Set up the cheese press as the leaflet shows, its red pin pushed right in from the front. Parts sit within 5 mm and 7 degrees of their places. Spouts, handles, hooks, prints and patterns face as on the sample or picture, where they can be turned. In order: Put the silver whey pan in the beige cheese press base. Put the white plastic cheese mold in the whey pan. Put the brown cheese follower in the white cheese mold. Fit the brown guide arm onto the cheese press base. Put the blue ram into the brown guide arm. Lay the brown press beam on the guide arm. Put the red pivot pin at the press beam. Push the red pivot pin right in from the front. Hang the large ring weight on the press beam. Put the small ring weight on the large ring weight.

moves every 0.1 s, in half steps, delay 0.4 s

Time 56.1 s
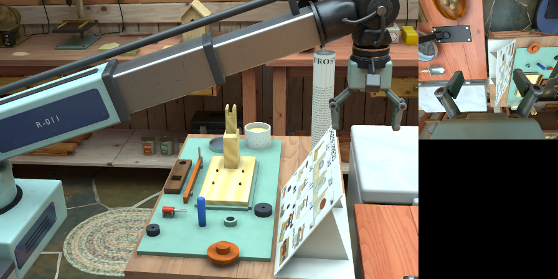C524 R569604496500600500401500515096e545554495

hold
R498498503
R497492508
R492492528500502500500
R486496555
R477504585500504500500
R470512609500506500460
R466520621500510500460
R464524627500510500460
R464526627500512500460
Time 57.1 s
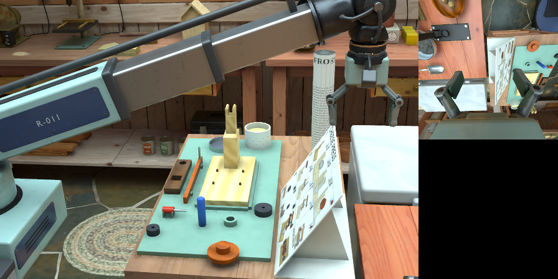C524 R568603500500600500401500516096e544553499

R464526627502514501460
R464528627502516501466
R464528627502518501500
R464528627500518500500
R462528626500518500500
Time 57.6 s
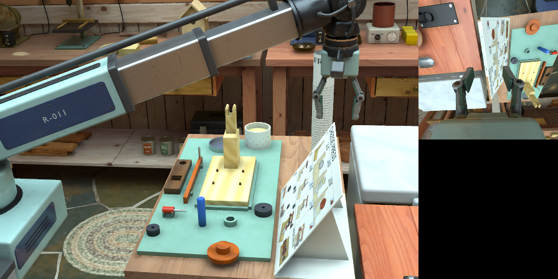C524 R560607525500600499402500522056e537557521

R461528624501518498500
R458528625503518499500
R456528624502520501500
R456530624502520501500
R455530623500518500500
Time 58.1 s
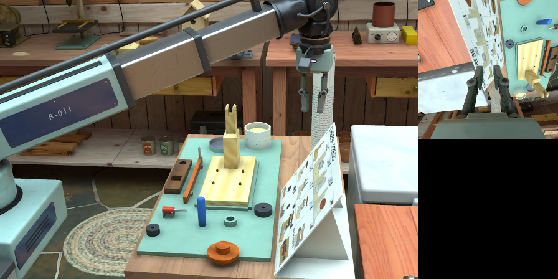C524 R553612550500600499406500533022e530562545

R452528624500518500500
R450528622500518500500
R450528622502518501500
R450530620502518501500
R447528620502518501500
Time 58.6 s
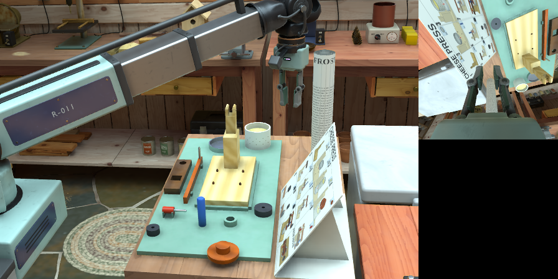C524 R543619580500600500412500548022e522568569

R445528619500518500500
R445530619501518498500
R445536616501520498500
R446542615502520501500
R445550612502518501500
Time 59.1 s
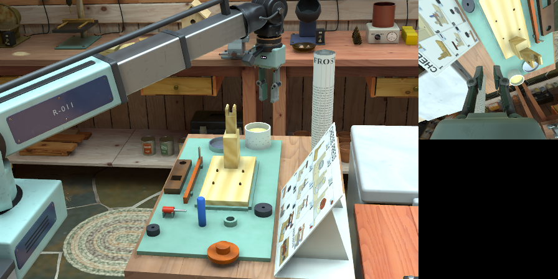C524 R532626607500600500419500559022e513573592

R449558610502518501500
R451572602500516500500
R455584592500516500500
R462598578500512500500
R468610565502512501500
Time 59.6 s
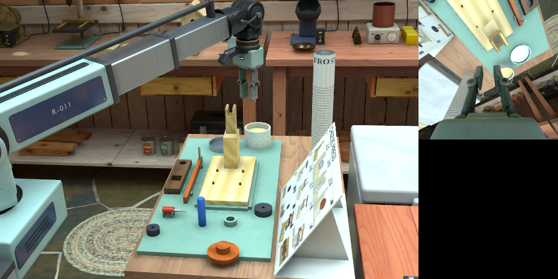C524 R521633630500600500428500569022e503580615

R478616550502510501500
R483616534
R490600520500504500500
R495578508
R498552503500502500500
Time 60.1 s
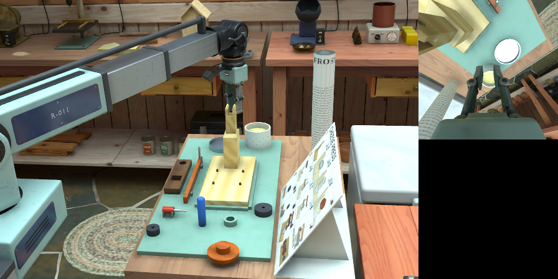C524 R511653652500600499437501578022e495597633

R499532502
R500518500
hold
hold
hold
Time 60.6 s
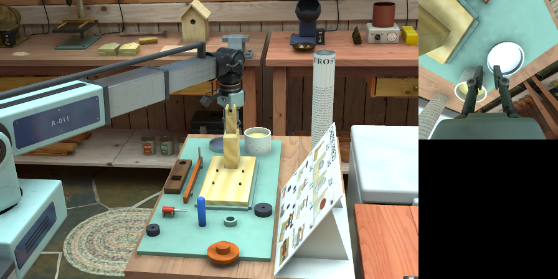C524 R508673657500600499440500580022e493615637

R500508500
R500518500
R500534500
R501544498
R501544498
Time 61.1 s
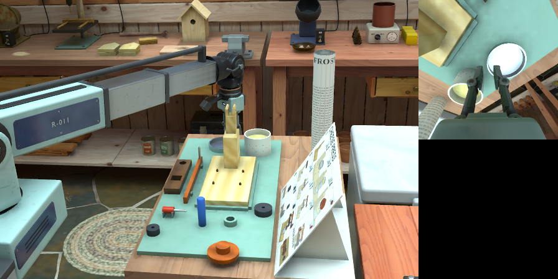C524 R508676657500600500440500580022e493617637

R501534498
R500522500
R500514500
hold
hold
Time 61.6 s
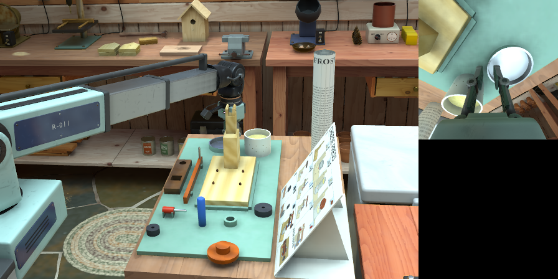C524 R509683657500600500440500580022e494623637

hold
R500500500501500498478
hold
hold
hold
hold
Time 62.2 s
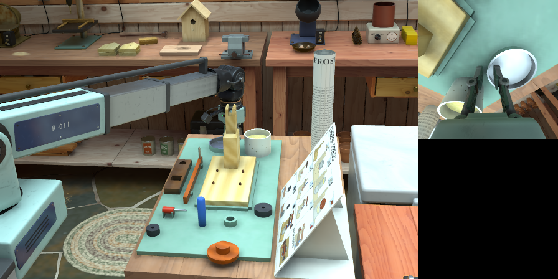C524 R509686657500600500440500580022e494625637

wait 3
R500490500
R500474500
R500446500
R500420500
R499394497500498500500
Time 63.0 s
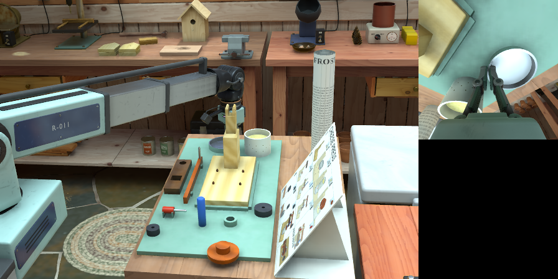C524 R509686657500600500440500580004e493625637

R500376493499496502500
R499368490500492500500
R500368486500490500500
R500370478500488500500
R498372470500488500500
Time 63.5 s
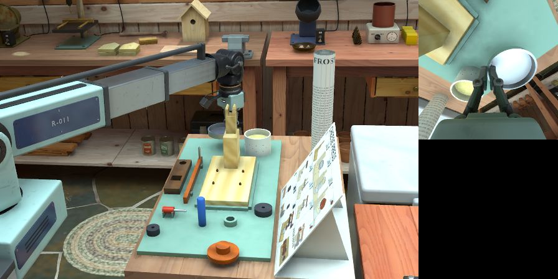C524 R509673657501600500440500580004e493615637

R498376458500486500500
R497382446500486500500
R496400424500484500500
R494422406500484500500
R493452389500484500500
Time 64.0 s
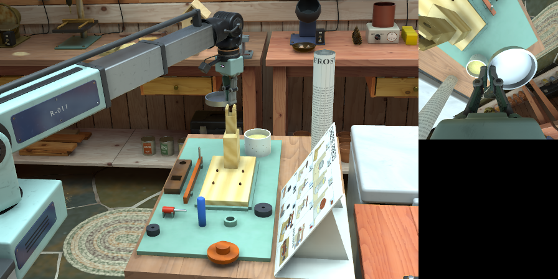C524 R508645653501600500434500575004e493589633

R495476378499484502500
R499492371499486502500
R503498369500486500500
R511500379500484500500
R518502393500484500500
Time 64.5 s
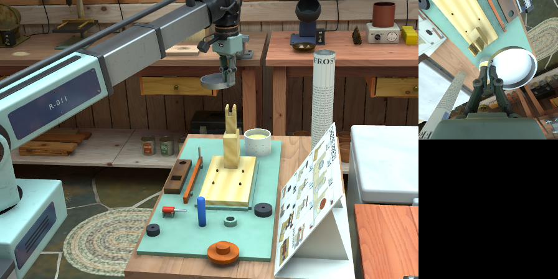C524 R507624636501600500426500567004e491572617

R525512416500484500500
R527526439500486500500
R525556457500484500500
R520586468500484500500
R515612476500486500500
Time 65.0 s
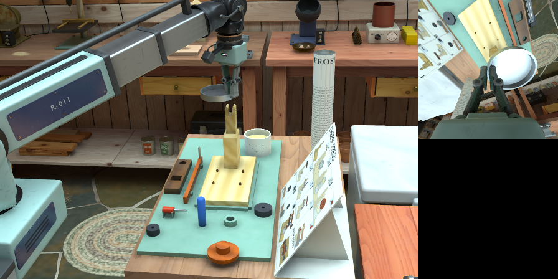C524 R509623607500600501418500557004e490571592

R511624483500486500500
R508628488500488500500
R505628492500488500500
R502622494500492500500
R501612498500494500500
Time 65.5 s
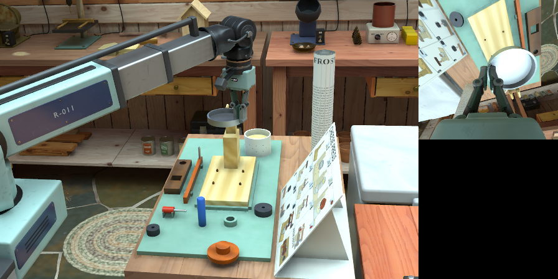C524 R514637599500600501412500548004e494583583

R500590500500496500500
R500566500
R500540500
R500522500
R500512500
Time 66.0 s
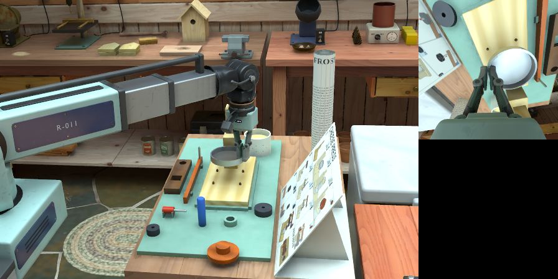C524 R515667597500600500409500541004e495607581

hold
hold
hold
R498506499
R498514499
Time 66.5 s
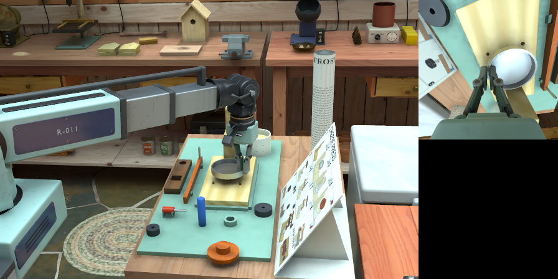C524 R515674597500600500408500540004e495615581

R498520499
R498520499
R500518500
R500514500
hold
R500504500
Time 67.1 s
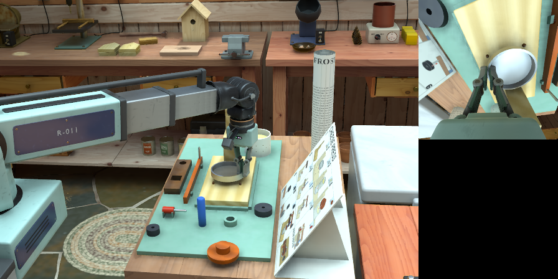C524 R515677597500600500408500540004e495617581

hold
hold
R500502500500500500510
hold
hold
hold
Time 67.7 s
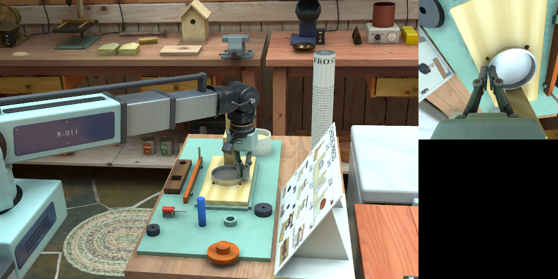C524 R515679597500600500408500540004e495619581

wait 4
R500490500
R500478500
R504464500
R513454506
R534446517
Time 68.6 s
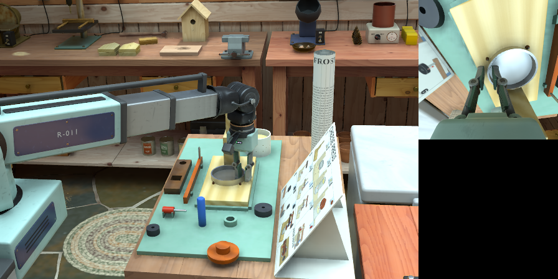C524 R515680597500600500408500540016e495620581

R558442528500498500540
R580442542500498500540
R591444551500500500540
R585454571500500500540
R569464589500500500540
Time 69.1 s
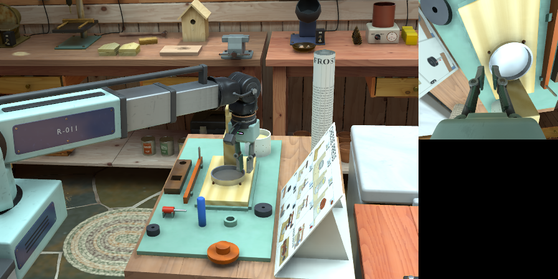C524 R517672598500600500408500540016e497613582

R544480609500500500534
R522490621
R504502628
R492510628
R481518626
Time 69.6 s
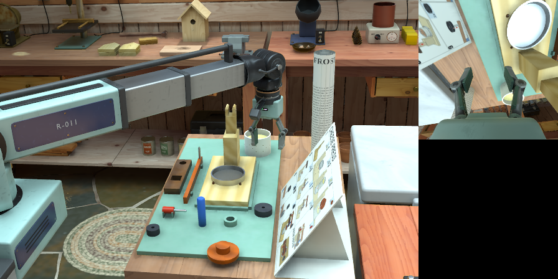C524 R534661610500600500408500540073e514604595

R477520625
R475522624
R475524621
R476524608500500500500
R480524591
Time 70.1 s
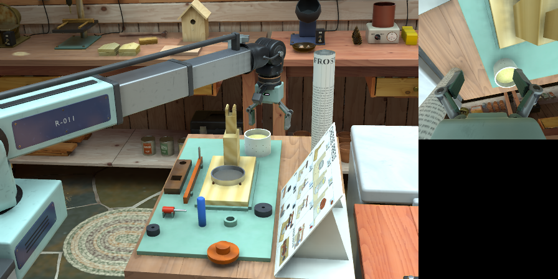C524 R536661638500600500408500540096e518604620

R486522562
R491522540
R495518518
R498514506
R500508500
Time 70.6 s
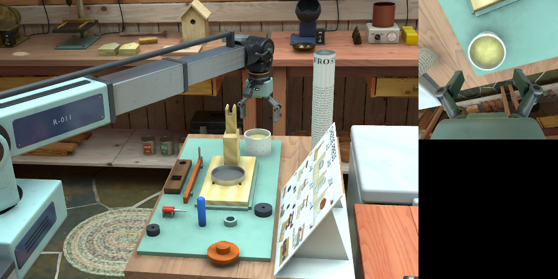C524 R530666662500600500408500540096e514608644

R500504500
R500502500
hold
hold
hold
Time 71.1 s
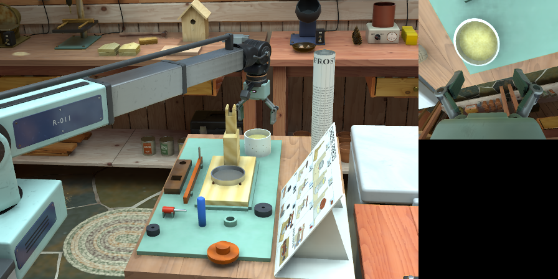C524 R529670668500600500408500540096e513612648

R501492498
R500484493
R499478476
R497480456
R497488438
R496500436
R496512450
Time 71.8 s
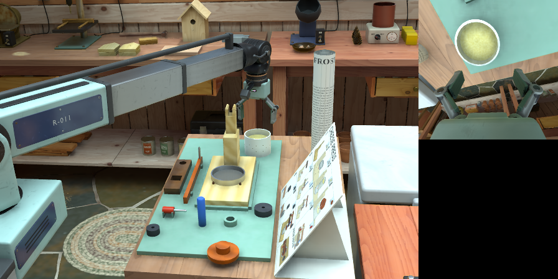C524 R529669667500600500408500540096e513611648

R499520471
R500520488
R500514496
R500508500
R500504500
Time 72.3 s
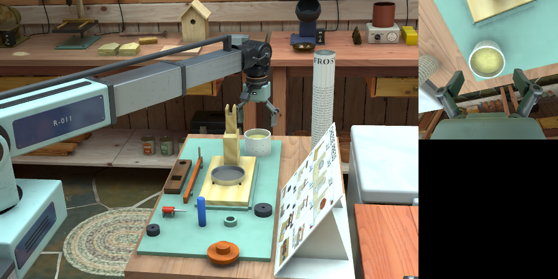C524 R529668655500600500408500540096e512609637

hold
hold
hold
R500512500
R500526500
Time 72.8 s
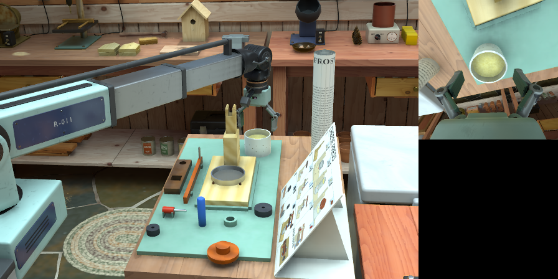C524 R529670655500600500408500540096e512612636

R500542500
R500546500
R500538500
R500526500
R500516500
hold
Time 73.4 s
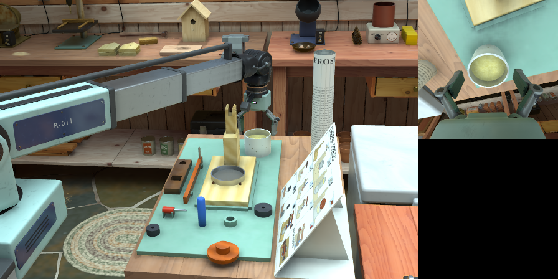C524 R529675655500600500408500540096e512615636

hold
R500500500500500500481
hold
hold
hold
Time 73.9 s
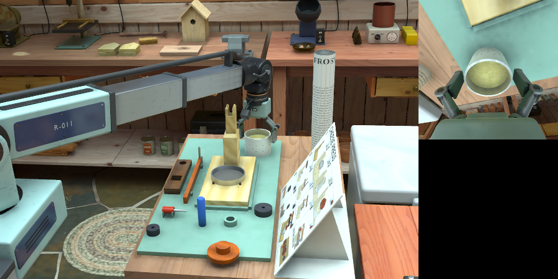C524 R529680655500600500408500540096e512620636

hold
hold
R500500500500500500493
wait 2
R500488500
R500474500
R499442497
R499414494
R500384488
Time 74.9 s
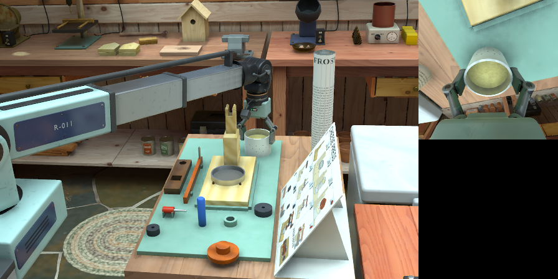C524 R529680655500600500408500540083e512620636

R501372477
R503370459
R504380441
R505400418
R506424397
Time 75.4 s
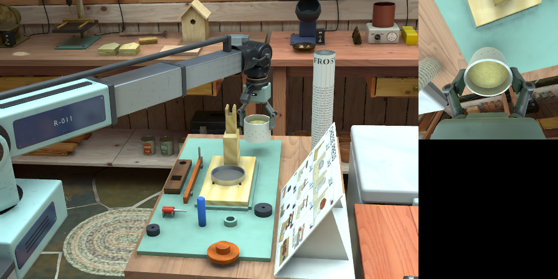C524 R529664653500600500408500540083e512609635

R508452379
R506474371
R497488367
R484496369
R461498383
